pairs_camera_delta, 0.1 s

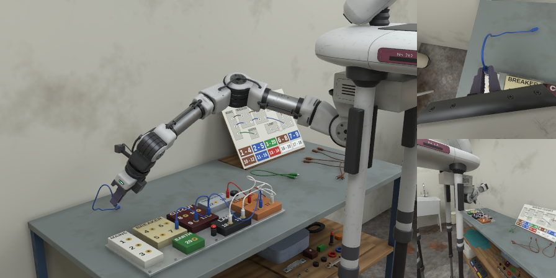R -274 179 1513, -52 70 48, 41 -28 86, 10. Base. Camera 772, -2 -95 -30

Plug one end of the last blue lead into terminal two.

position x=+43 y=+34 z=-29 rotation rx=+3.5 ry=+2.8 rz=+7.7 grip=-10
